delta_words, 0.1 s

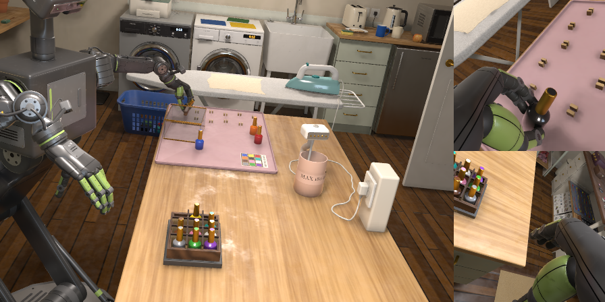R -251 568 933, 1 100 0, 97 -1 -24, 96, tips 15 -12 123, 21 106 124, 4 106 125, -13 107 122, -28 104 102. L -102 735 2057, 26 95 -17, -55 0 -84, 27, tips 15 -26 124, 23 -68 125, 6 -67 125, -10 -42 56, -22 -42 51. Base. Camera 1626, 4 41 91, 99 -11 0

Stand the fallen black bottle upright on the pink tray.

R right 0t500500500 L left 1 down 1 tipnear 5 cw 1 tipright 8 close 15t501486497i499508498m500506497r500500500l500500500 B500500500
